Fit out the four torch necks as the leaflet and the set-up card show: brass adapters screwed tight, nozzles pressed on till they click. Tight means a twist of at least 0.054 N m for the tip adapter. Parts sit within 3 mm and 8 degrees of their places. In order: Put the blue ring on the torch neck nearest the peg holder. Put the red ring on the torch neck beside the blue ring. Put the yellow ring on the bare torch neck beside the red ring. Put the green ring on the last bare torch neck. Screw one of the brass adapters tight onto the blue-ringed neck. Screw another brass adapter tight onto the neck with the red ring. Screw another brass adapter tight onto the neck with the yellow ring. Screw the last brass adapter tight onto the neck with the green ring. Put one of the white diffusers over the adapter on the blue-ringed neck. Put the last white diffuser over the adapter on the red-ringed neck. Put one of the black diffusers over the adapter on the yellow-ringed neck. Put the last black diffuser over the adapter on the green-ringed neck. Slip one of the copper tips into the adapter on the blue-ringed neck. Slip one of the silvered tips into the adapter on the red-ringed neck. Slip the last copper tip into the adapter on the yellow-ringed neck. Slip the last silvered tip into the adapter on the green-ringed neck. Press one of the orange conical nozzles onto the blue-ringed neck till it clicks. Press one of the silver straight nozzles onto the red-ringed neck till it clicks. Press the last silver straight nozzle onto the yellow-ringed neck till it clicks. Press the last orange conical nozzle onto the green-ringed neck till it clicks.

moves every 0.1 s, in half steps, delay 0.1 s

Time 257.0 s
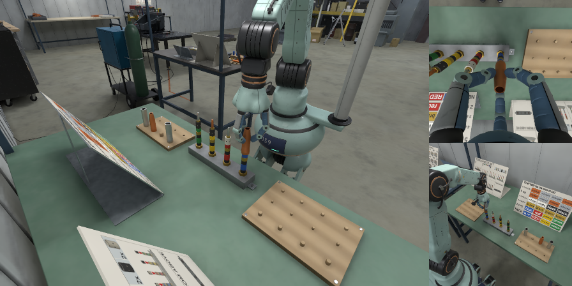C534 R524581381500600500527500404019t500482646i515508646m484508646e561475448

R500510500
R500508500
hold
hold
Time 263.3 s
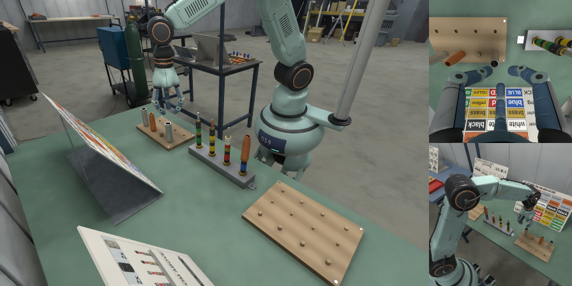C534 R459585430501600499527499404033t500475646i521512647m479512647e533485454

R495538503
R502520499
hold
hold
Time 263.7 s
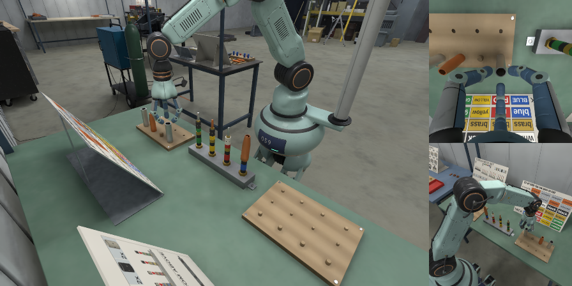C534 R457594431500600500527500404033t500475646i521512647m479512647e529488453

hold
hold
R500514500
R500528500
R499534498
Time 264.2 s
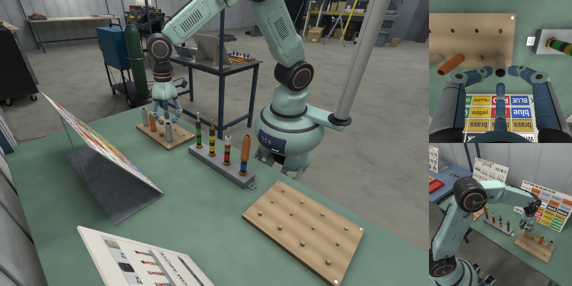C534 R457595431500600500527500404033t500475646i521512647m479512647e528488453

R500536500
R500534500
R500532500t500504501i495498500m504497500
R500520500
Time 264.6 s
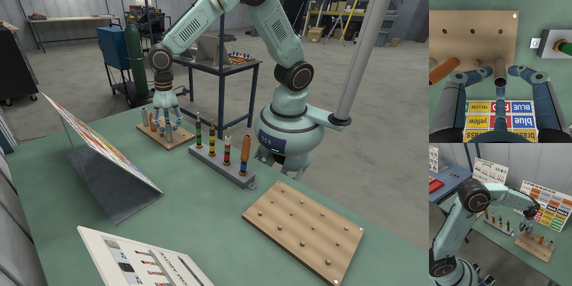C534 R457603431500600500527500404033t500475646i521512647m479512647e525491452

Rt500505500i495497500m504497500
Rt500506500i495497500m505497500
R500500500t500506500i495497500m505498500
Rt500501499i498499499m501500499
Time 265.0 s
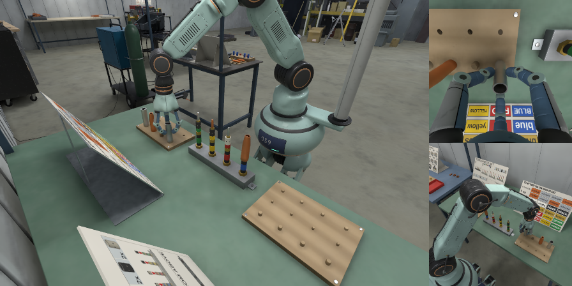C534 R457605431500600500527500404023t500480647i517510647m483509647e524492451

Rt500505497i492495496m507496496
Rt500510494i486492491m513492492
R500498500t500514493i483490489m517490490
R500492500i483490490m516491491
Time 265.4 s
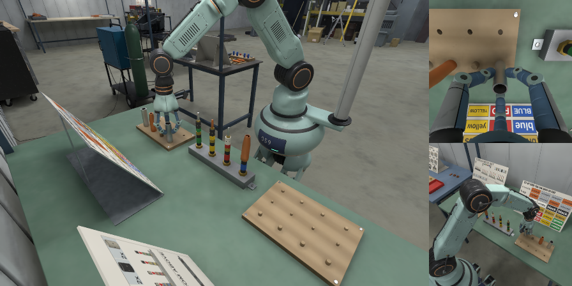C534 R457605431500600500527500404020t500481646i515509646m485509646e524492451

R500474500i485490491
R500456500
R500436500
R503422498
